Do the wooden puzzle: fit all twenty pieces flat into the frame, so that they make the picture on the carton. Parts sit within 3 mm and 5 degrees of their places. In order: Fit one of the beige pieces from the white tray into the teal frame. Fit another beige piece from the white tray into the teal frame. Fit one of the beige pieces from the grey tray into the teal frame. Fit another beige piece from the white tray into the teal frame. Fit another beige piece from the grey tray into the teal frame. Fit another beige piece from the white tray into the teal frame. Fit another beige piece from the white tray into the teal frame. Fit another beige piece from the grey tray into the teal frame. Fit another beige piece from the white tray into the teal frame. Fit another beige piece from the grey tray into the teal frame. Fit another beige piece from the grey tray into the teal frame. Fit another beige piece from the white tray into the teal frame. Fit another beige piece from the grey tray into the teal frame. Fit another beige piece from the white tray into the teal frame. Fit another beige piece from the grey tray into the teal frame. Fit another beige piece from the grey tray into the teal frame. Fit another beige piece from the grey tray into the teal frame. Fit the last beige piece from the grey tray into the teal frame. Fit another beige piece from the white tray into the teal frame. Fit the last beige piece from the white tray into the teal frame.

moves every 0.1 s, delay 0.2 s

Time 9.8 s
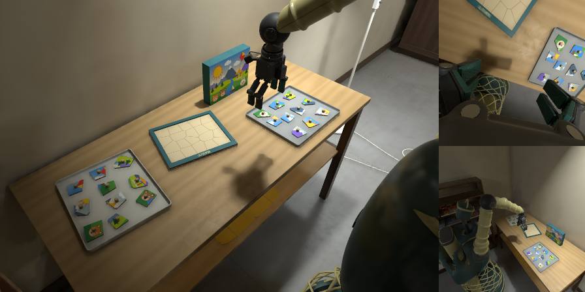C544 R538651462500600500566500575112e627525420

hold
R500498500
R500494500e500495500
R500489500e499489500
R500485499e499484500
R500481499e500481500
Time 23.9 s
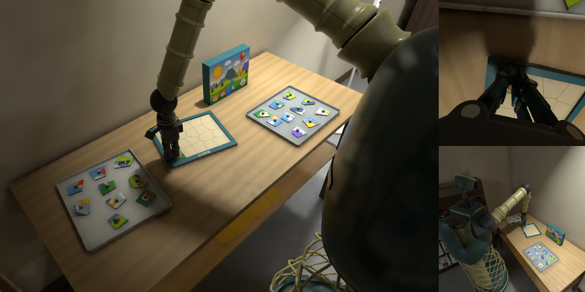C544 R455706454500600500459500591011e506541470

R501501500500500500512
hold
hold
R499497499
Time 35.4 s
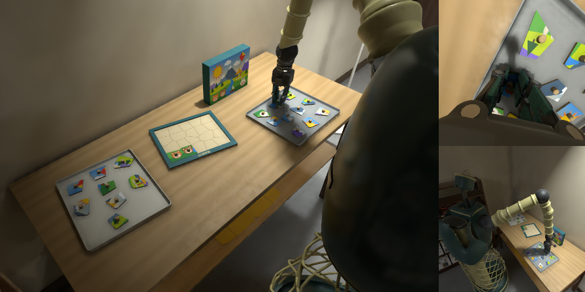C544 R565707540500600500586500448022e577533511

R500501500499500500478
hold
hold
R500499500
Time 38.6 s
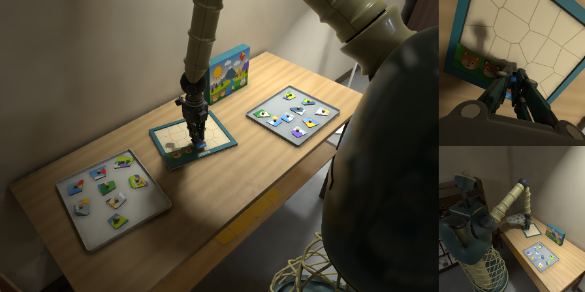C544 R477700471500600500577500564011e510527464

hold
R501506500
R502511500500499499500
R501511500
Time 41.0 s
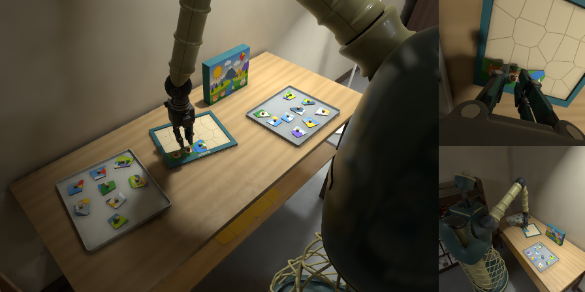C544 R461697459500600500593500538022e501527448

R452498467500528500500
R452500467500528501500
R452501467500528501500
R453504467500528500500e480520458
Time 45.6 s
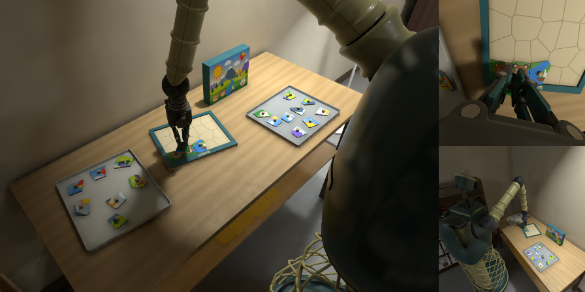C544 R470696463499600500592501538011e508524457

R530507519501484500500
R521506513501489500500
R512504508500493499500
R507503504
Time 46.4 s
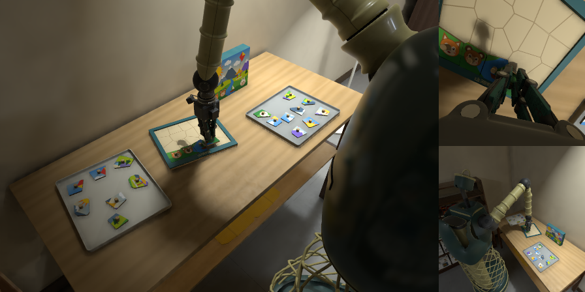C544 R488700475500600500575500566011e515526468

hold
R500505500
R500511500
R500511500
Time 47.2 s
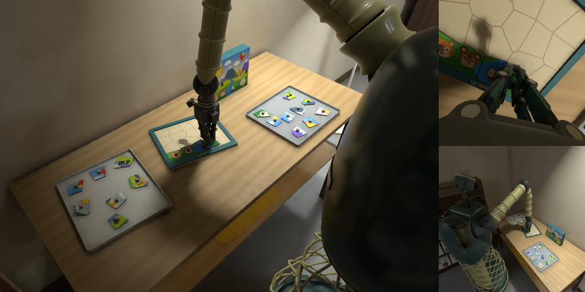C544 R488704475500600499575500566011e512530468

R500503499
hold
R500500500
hold
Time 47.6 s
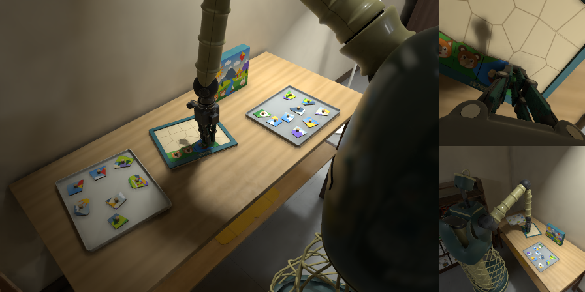C544 R488706475500600500575500566011e511531468

hold
R500500500500500500514
R500500499500500500512
hold
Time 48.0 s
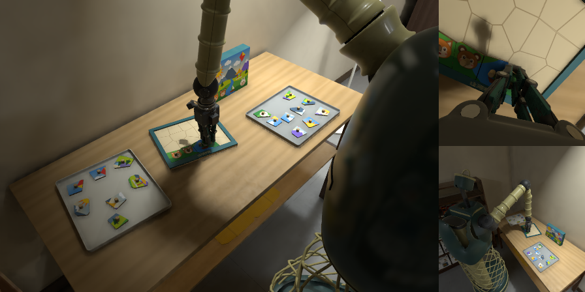C544 R488706475500600500575500566011e511531468

hold
R501494501
R504484503
R510479507500495500500
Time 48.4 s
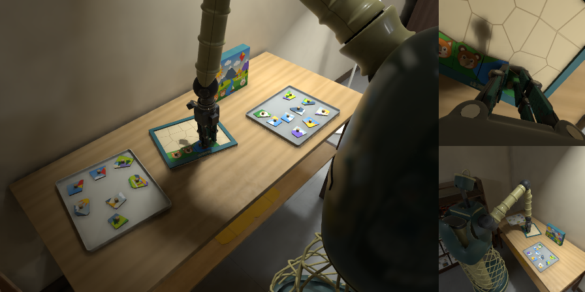C544 R488705475500600500575500566023e512530468

R520483513500485500500
R530488522500475500500
R538490529500467500500
R543491531500462500500e548492537
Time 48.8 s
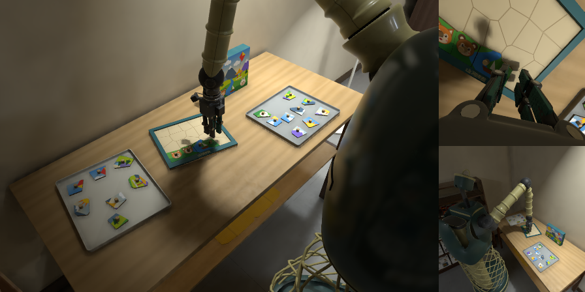C544 R496698481500600500559500580023e522523474

R544493531500461500500e553496539
R544496531500461500500e555500538
R543500532500461500500e557504536
R544502532501461500500e561508535
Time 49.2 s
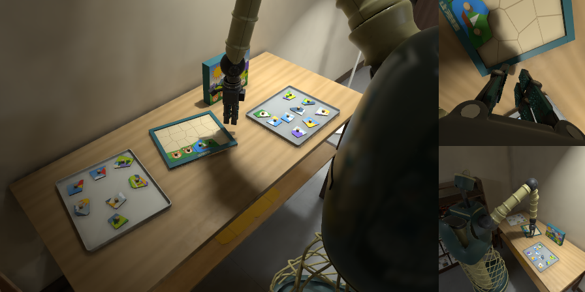C544 R515695495500600499505501600023e545521491

R544505532501461500500e564512534
R541507529501463500500
R535508525501467499500
R527508520501474499500
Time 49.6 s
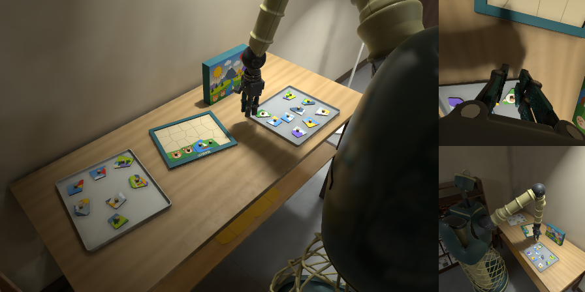C544 R533697508499600499449500586023e573526507

R519506515500482499500
R512504509500489499500e517508507
R506503504501495500500e504504502
R502502501e499501500
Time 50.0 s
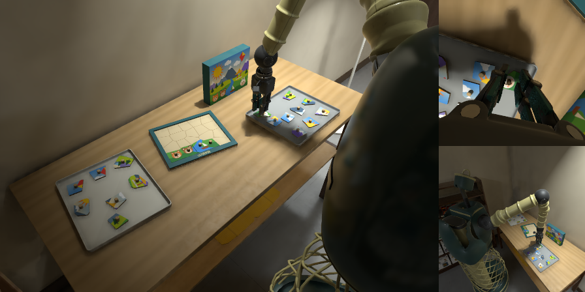C544 R543700515500600499426501567023e587531512

Re499500500
R500498499500500500500
hold
R500500500
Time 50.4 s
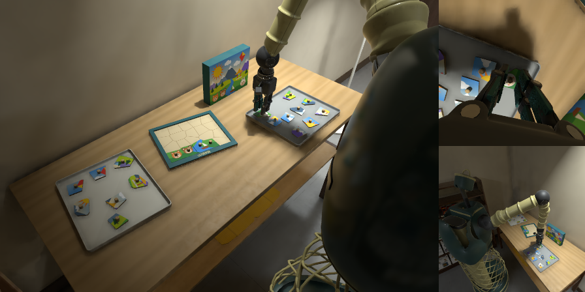C544 R543701516500600500425500566023e587531512

R500503500
R500508500
R500511500
R500513500
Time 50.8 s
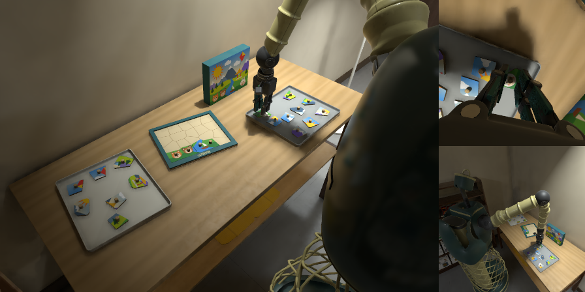C544 R543702516500600500425500566023e586533513

R499510500
R500506499
hold
R500500499
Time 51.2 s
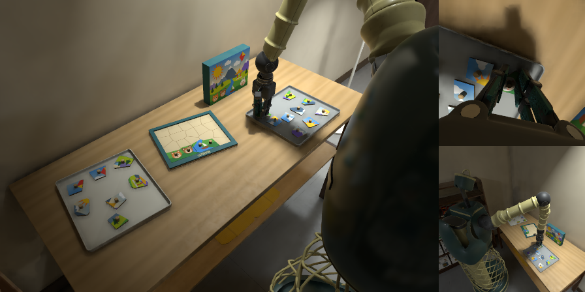C544 R543707516500600500425500566023e584536514

hold
hold
R500499499500500500477
hold
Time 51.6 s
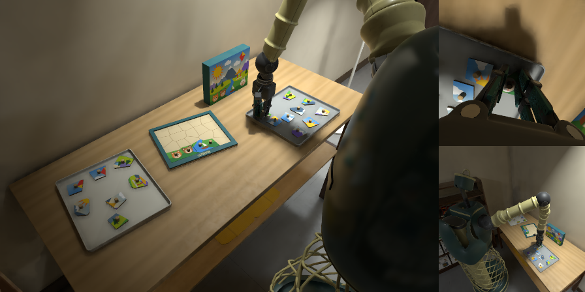C544 R543707516500600500425500566023e583536514

hold
R500500500
hold
hold
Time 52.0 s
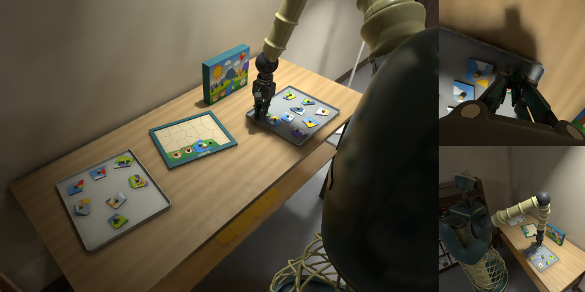C544 R543707516500600500425500566011e583536514

R500492499
R499479498
R497476496500505500500
R493484493500514499500e493485491
R489492489500523499500e479489490
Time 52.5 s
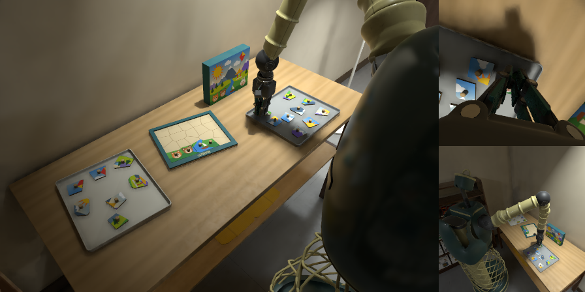C544 R543702516499600500426500567011e585530512

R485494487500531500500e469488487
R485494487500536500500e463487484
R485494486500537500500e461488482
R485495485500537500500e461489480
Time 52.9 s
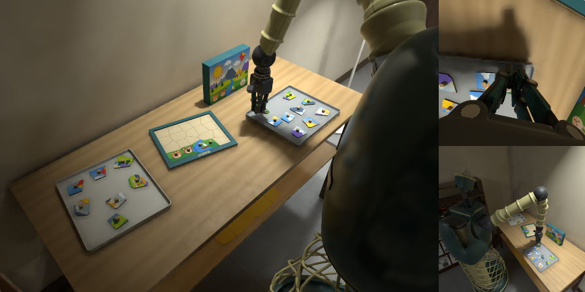C544 R538698512500600500450500587011e577526508

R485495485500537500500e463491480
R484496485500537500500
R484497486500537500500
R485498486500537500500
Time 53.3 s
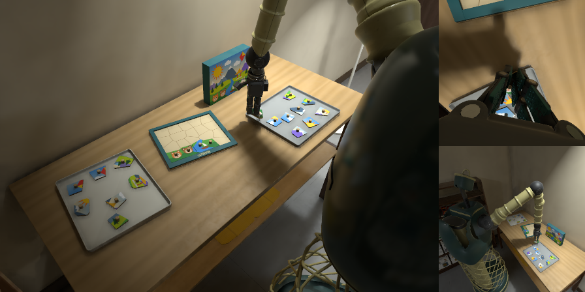C544 R531696505500600500512500599012e555521496

R485498486500536500500
R485499486500537500500
R485499486500537500500
R485500485500537500500
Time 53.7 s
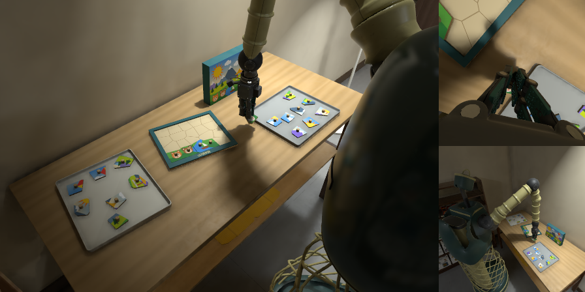C544 R524695499500600500563500578011e542519488

R484500485500536501500
R485501486500536501500
R485502486500537500500
R484503486500537500500
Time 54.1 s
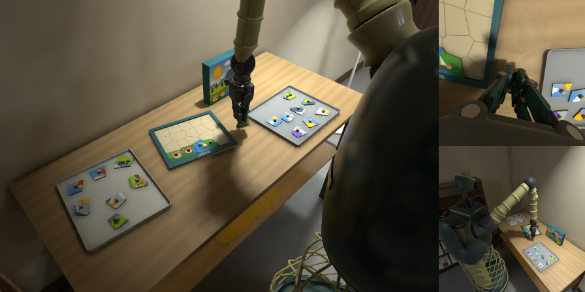C544 R518695493500600500595500532011e532519480

R485503486500536500500
R485503486500536500500
R485504486500537500500
R486505487500535500500
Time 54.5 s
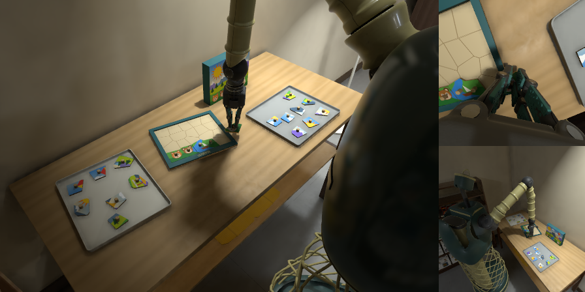C544 R511697487500600500597500476011e523521473

R487505488500531501500
R491505490500525501500
R494504494500517500500
R496502496500510500500
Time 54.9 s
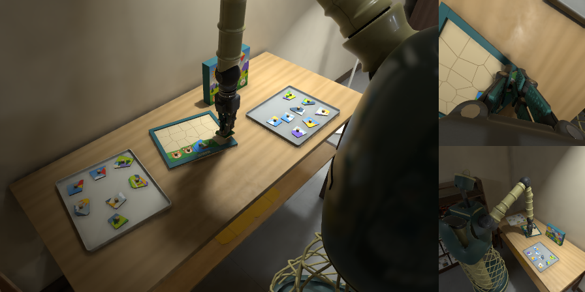C544 R505699482500600500576500436011e518522469

R498501498
R499501499500501500500
hold
hold
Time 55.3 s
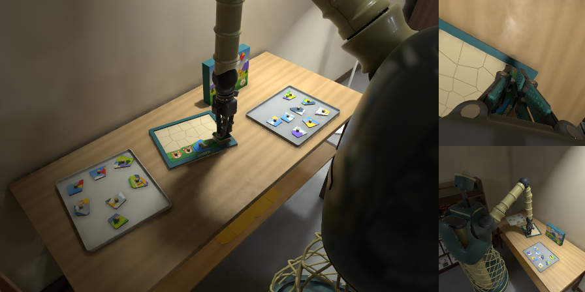C544 R504700480500600500564500423011e515524467

hold
R500505499
R500510499
R500511500500501500500
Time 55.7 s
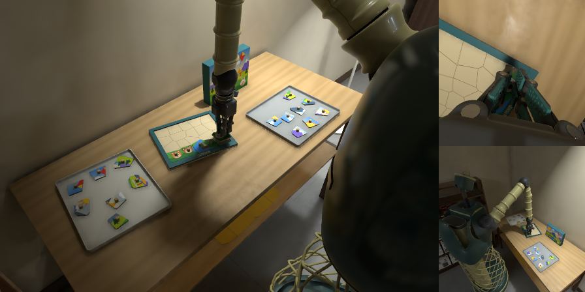C544 R503701480500600500564500423011e515525467

R500507500
R500505499
R501504499
R501503499
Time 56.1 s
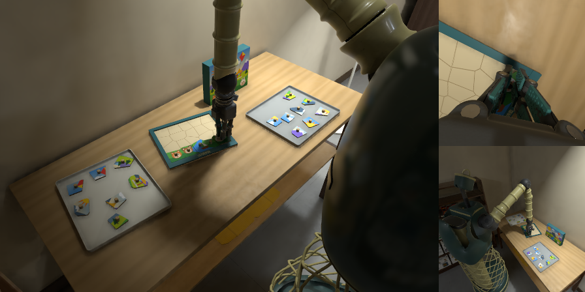C544 R503705480500600500563500422011e513528469

R500502500
R500502500
hold
hold
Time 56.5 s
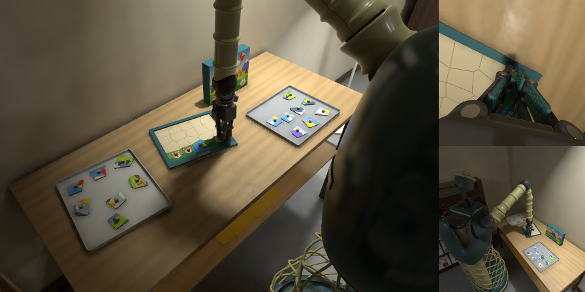C544 R503706480500600499563500422011e514529470

R500502499500500500514
R500502499500500500511
hold
hold
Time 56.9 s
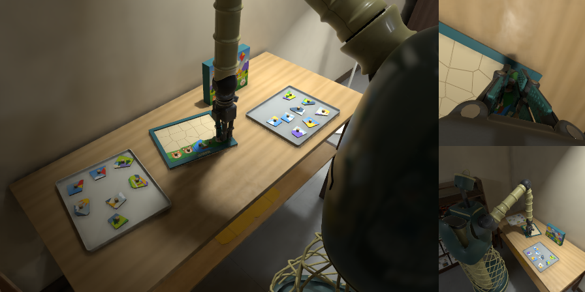C544 R503706480500600499563499422025e513530470

R499493499
R497484499
R490481496501494500500
R480486492501485500500
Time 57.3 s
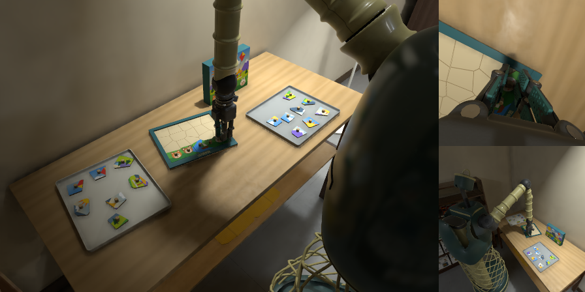C544 R503703480500600499563500422022e514527468

R468491488500475500500e491495481
R460493486499467500500
R456492485500462500500
R456493484500461500500
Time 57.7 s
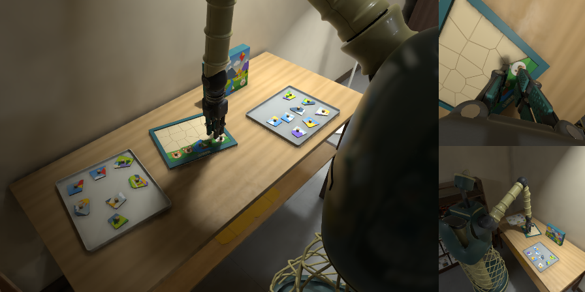C544 R490698475500600500586500449022e511523460

R456494483500461500500
R455495484500461500500
R454496484500461501500
R455498484499461501500
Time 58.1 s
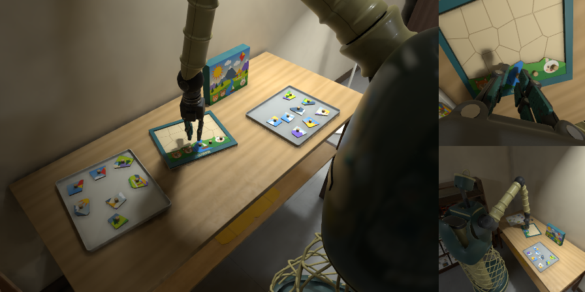C544 R471696468501600500600499506022e505524452

R455499484499461500500e495512507
R456499484500462500500e494514507
R455500484500462501500
R456502484499462501500
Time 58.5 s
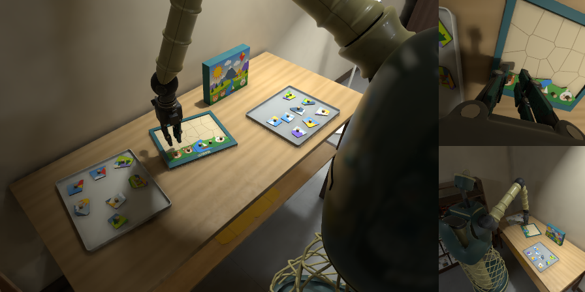C544 R451695461501600500579499561022e503529454

R455502484499461501500
R456504484500461501500
R455505484500461501500
R455506483500461501500
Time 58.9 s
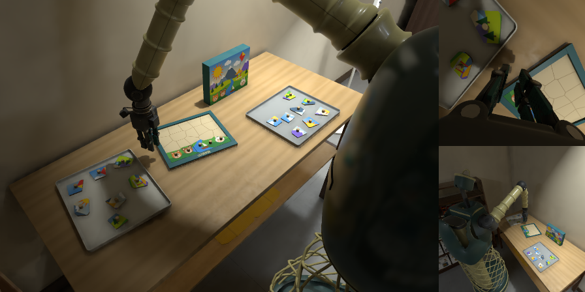C544 R432696454501600500532500595022e499539458

R458506485500464501500
R465506487500468501500e491531506
R473506490499474501500e493526505
R481505493499482501500e494519502
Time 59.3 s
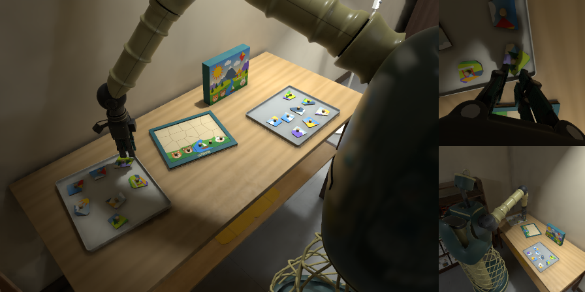C544 R414698448501600500477500597022e494553460

R488504495500490501500e496512500
R494503496500495501500
hold
hold
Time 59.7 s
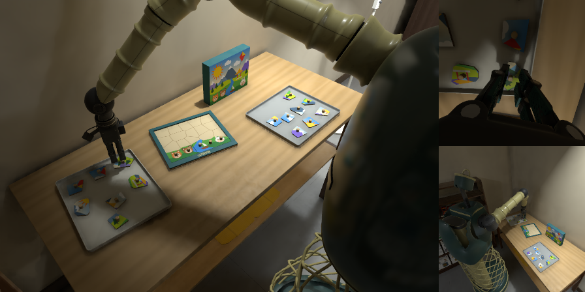C544 R407701445500600500459500591022e492560460

R500500500
hold
hold
R500505500
R500510500
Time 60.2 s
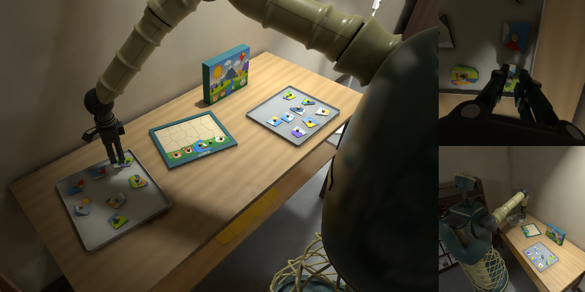C544 R407701445500600500459500591022e492560460

R500513500
R500512500
R500509500
R500504500
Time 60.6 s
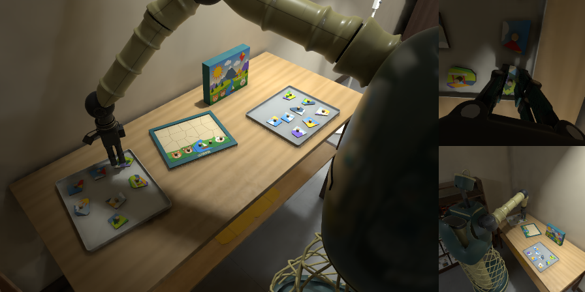C544 R407705445500600500459500591022e491563460

hold
hold
R500500499500500500478
hold
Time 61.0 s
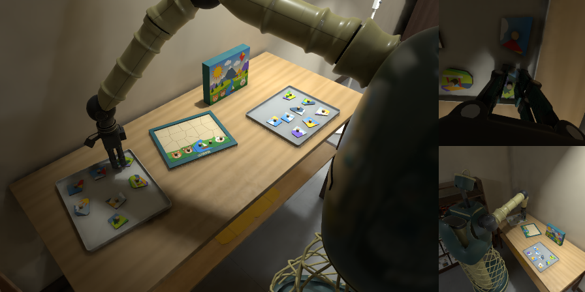C544 R407707445500600500459500591022e491564460

hold
R500499500
R500497500
R501486500
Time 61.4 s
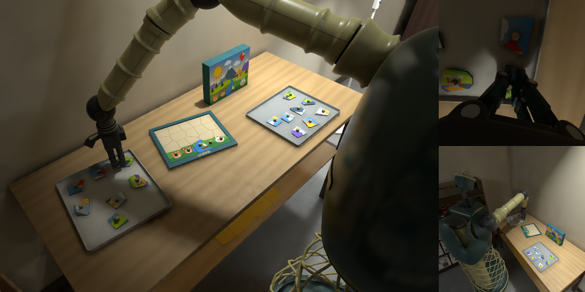C544 R407707445500600500459500591010e491564460

R503475502500501500500
R508477505500509500500
R515487507500519499500
R520493510500528499500e506480499
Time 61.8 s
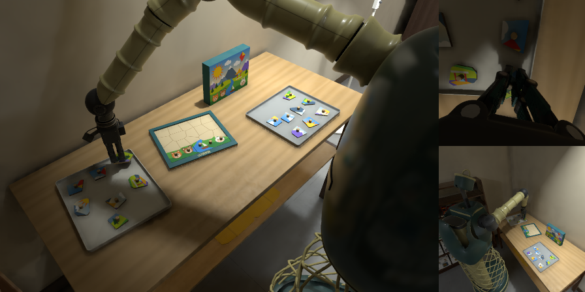C544 R409699446499600500464500593010e493557460

R522493512500534499500e507478498
R525493513500536500500e506477495
R525494513501536500500e505478492
R524495513501536499500e504480491
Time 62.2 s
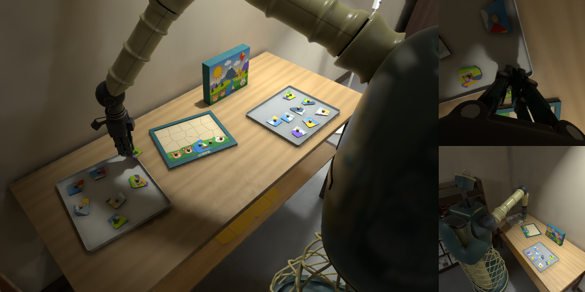C544 R418696451499600499512501599010e496547459

R524497512500536499500e503482490
R524498513500537499500
R524499513500537499500
R524500513500536500500
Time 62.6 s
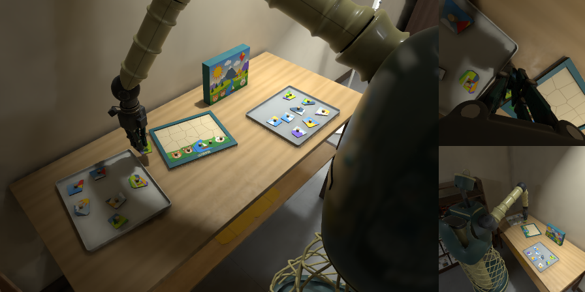C544 R429695457500600500563500578010e498539455

R525501513500536500500
R525502513500536499500
R525503513500537499500
R524504513501537500500
